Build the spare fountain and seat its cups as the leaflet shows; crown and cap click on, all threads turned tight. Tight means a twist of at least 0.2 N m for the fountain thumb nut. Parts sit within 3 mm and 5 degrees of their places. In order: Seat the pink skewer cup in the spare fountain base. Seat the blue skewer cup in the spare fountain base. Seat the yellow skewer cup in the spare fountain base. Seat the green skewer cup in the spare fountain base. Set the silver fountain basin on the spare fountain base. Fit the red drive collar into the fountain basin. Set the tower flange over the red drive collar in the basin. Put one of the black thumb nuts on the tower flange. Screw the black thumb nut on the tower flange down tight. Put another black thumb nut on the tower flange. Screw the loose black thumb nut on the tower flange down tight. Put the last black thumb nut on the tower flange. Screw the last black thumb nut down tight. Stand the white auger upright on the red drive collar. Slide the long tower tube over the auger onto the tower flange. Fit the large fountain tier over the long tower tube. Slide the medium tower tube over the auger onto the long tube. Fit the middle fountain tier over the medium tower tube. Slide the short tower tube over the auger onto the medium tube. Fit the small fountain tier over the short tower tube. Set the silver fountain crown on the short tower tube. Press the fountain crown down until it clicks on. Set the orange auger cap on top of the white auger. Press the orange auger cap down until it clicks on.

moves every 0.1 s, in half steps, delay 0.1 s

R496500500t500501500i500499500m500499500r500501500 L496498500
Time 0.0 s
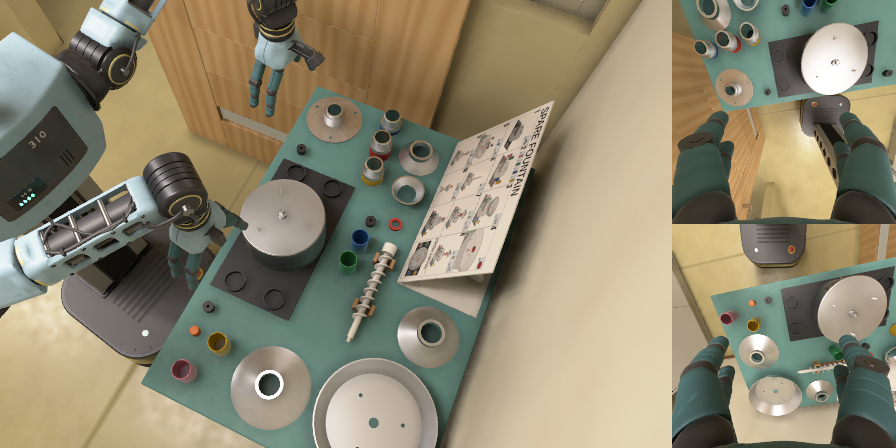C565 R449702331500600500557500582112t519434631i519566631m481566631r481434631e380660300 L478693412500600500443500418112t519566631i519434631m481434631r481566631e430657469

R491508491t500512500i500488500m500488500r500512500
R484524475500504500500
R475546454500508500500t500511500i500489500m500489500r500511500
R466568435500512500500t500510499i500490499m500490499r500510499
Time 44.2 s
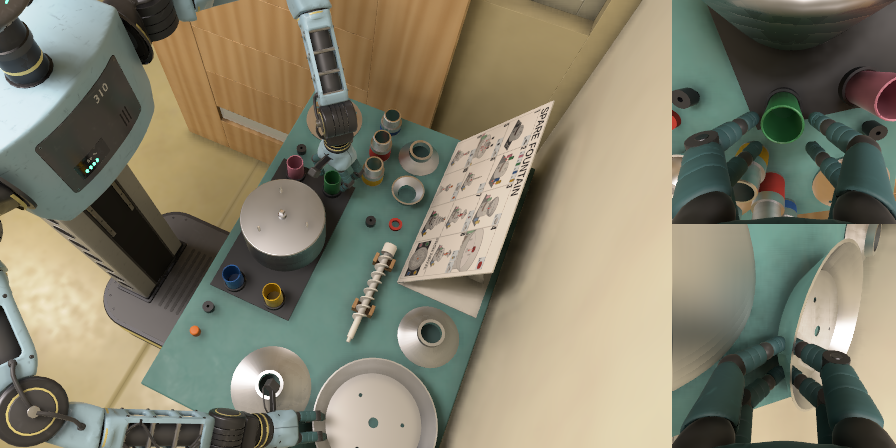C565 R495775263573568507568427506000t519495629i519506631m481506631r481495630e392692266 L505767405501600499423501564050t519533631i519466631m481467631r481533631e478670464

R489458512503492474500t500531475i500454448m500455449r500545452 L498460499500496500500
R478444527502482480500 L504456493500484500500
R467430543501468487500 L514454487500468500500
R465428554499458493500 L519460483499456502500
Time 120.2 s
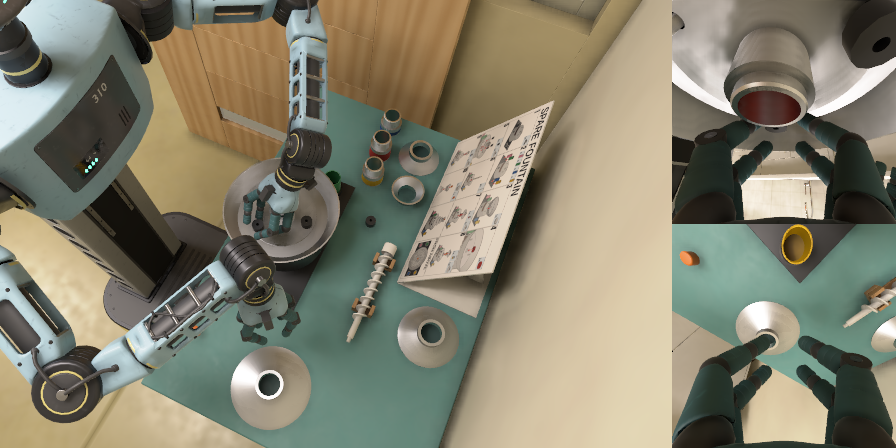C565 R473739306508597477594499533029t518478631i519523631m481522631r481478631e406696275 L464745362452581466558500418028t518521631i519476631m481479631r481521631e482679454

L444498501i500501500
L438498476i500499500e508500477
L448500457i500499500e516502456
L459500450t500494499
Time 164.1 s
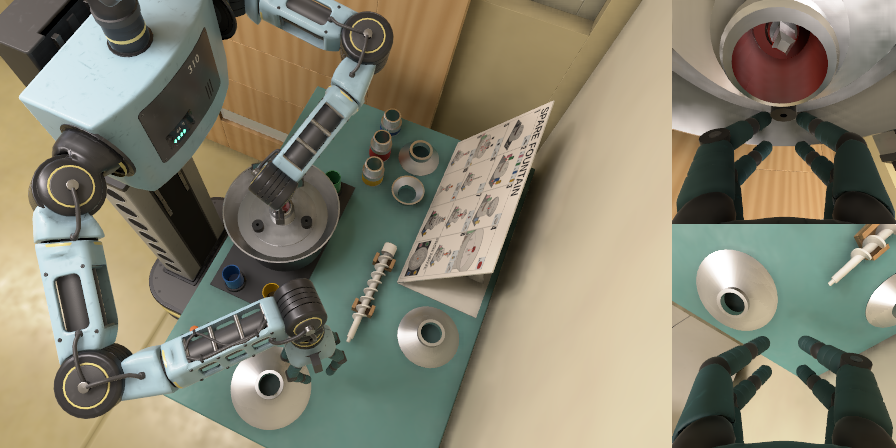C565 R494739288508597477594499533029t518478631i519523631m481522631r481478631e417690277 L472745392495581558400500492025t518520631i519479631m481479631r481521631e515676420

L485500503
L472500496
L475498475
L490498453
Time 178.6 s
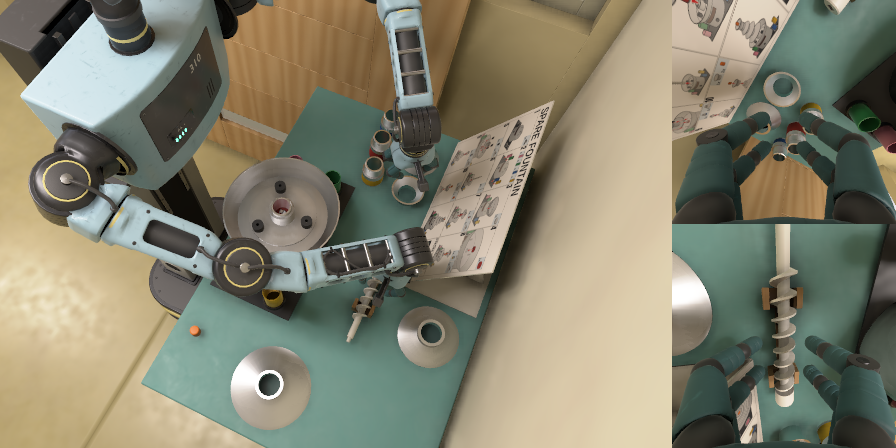C565 R527766339483598508411481541044t518470631i519530631m481530631r481470631e463694320 L543739394507597523402511482029t518523631i519478631m481478631r481522631e521664453

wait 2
R493518501
R487536502
R486546504
R487540502
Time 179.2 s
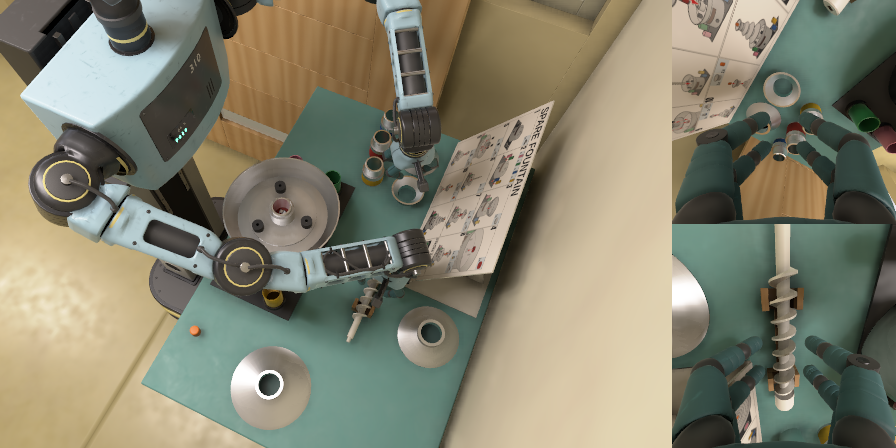C565 R526769339483598508411481541044t518470631i519530631m481530631r481470631e463694321 L543739394507597523402511482029t518523631i519478631m481478631r481522631e521664453

R492524502
hold
R496502500
Rt500505500i500496500m500495500r500505500
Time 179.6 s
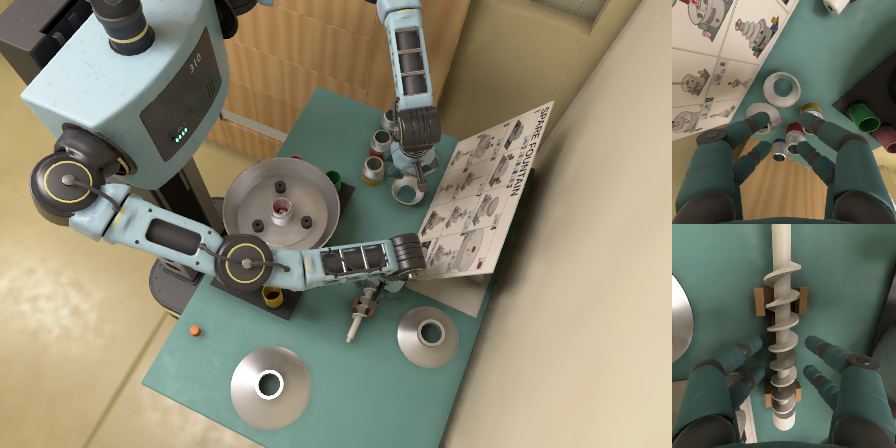C565 R525774339482598508411481541044t518470631i519530631m481530631r481470631e463696323 L543739394507597523402511482029t518523631i519478631m481478631r481522631e521664453

hold
Rt500505500i500496500m500495500r500505500
Rt500506500i500496500m500495500r500505500
Rt500506500i500496500m500495500r500505500
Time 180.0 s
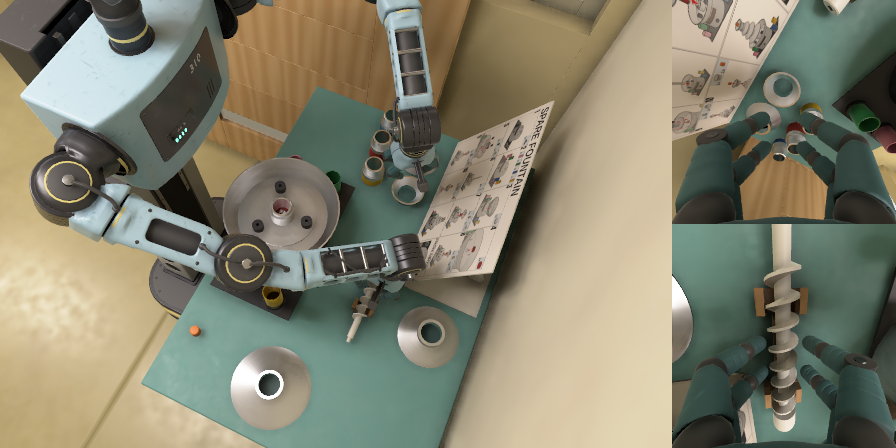C565 R525774339483598508411481541036t518474631i519526631m481526631r481474631e462696323 L543739394507597523402511482029t518523631i519478631m481478631r481522631e521664453

Rt500506500i500496500m500495500r500505500
Rt500506500i500496500m500495500r500505500
Rt500501499i500500501m500499500r500501500
Rt500508497i500488497m500487496r500512496
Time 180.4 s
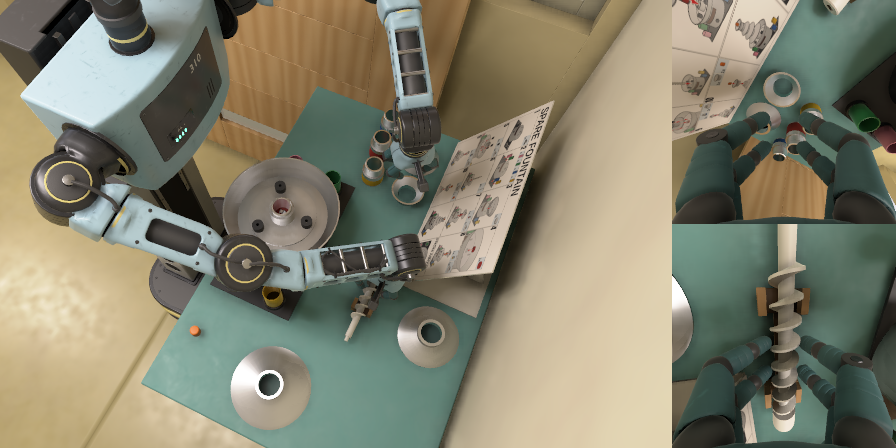C565 R525774339483598508411481541028t518480632i519523631m481522631r481478631e462696323 L543739394507597523402511482029t518523631i519478631m481478631r481522631e521664453

Rt500516493i500475490m500475490r500524490
Rt500522490i500467484m500467483r500531484
Ri500469485m500469484r500530485
Rt500520491
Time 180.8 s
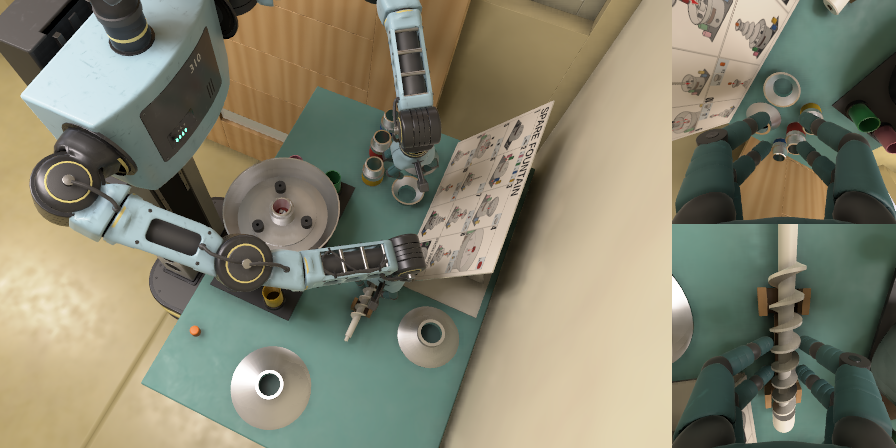C565 R525774339483598508411481541024t518482630i519521631m481520631r481481630e462696323 L543739394507597523402511482029t518523631i519478631m481478631r481522631e521664453

Rt500519492r500529486
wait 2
R496472500 L505516519501496498500
R496444503502502501500e500494484 L515534538501492498500e498508520
R494412515505514507500e502470467 L527558566499486497500e497516535
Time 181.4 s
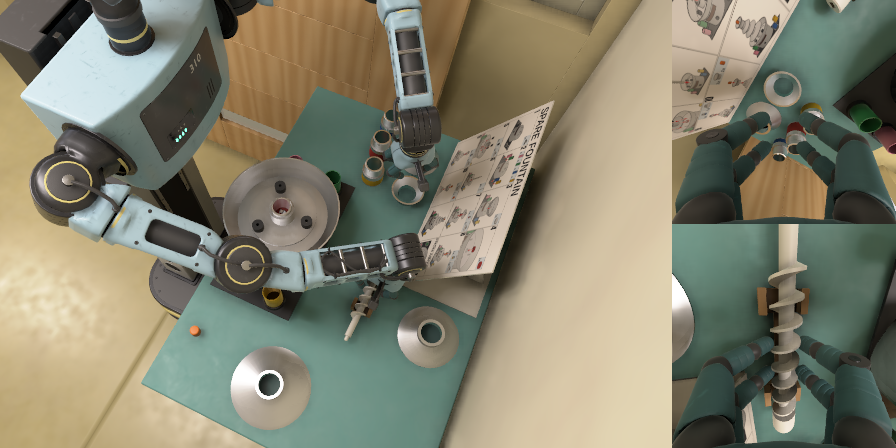C565 R525773339483598508411481541023t518482630i519521631m481520631r481481630e462696323 L543740396507597523402512481029t518523631i519478631m481478631r481522631e521664453

R492394530510526515500 L537572581498482495500
R488394542512536520500 L535568577498482495500
R486404545513540526500 L526552560
R482416545514542528500 L514530536499492497500
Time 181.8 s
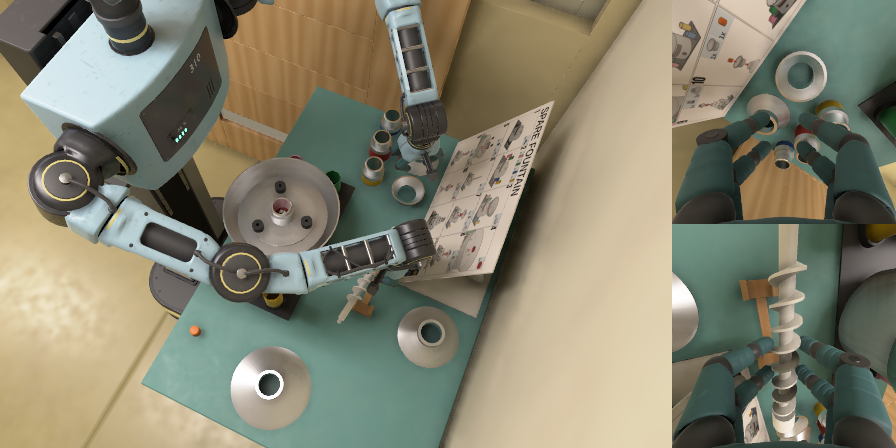C565 R525757344477596515419473552023t518482630i519521631m481520631r481481630e463692318 L549751407507597523405513472029t518523631i519478631m481478631r481522631e520667460

R479424546513542530500 L505514516
R476430546512542532500
R474432547510540531500
R473434549509540533500
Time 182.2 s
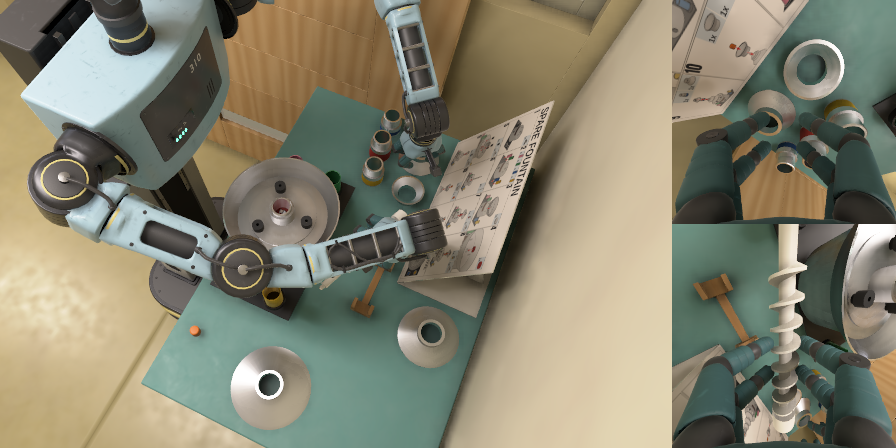C565 R522744352467590528440457567023t518482630i519521631m481520631r481481630e465689319 L551754411507597523406514470029t518523631i519478631m481478631r481522631e520668462

R474434550508538534500
R474434550507538536500
R474436550506536538500
R474438550506534538500
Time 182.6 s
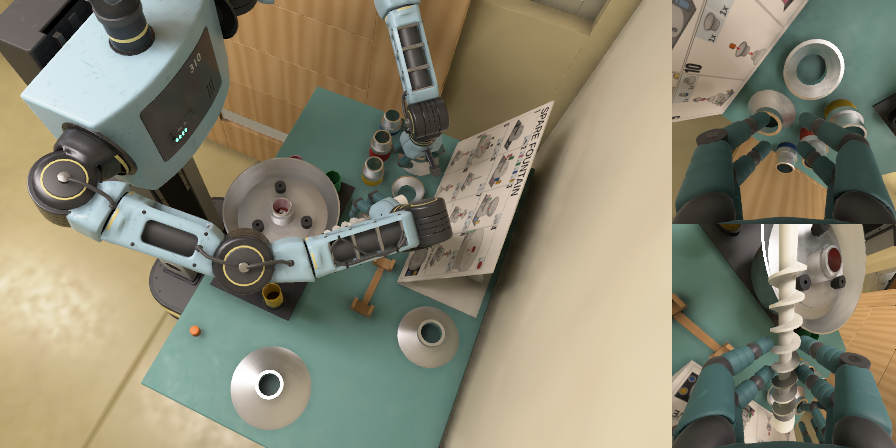C565 R518734360458582540465445576023t518482630i519521631m481520631r481481630e466688321 L551754411507597523406514470029t518523631i519478631m481478631r481522631e520668462

R475438548505534540500e509488517
R475438548503532539500e510482510
R476438546503532540500e509480508
R479438546502530542500e508478511
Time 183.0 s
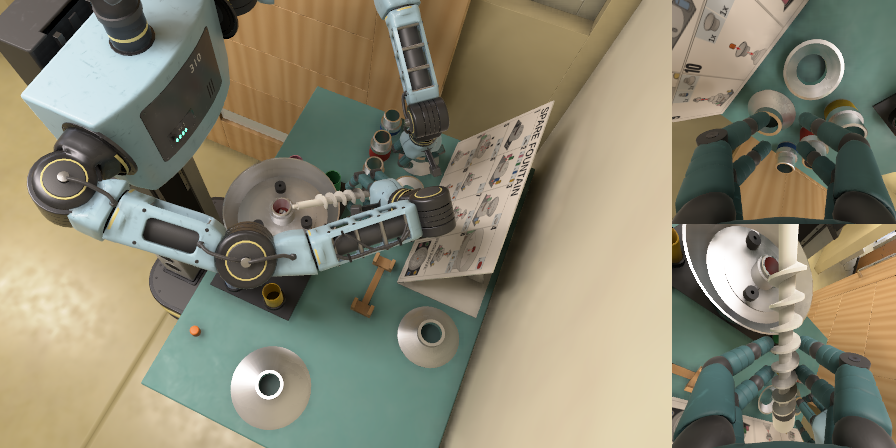C565 R514723369450570551493439579023t518482630i519521631m481520631r481481630e467686323 L551754411507597523406514470029t518523631i519478631m481478631r481522631e520668462

R480440544502530542500e508484511
R480442539501528544500e505490512
R478446536501526544500e502498508
R473450531501526547500
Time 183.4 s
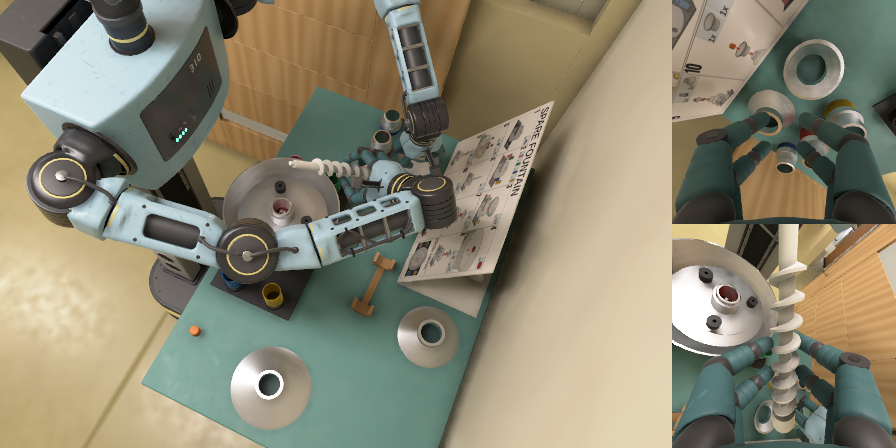C565 R511713376444558560521440577023t518482630i519521631m481520631r481481630e468684324 L551754411507597523406514470029t518523631i519478631m481478631r481522631e520668462

R467454523501524547500
R456462512500522548500
R444472501499520547500
R434480491498518549500
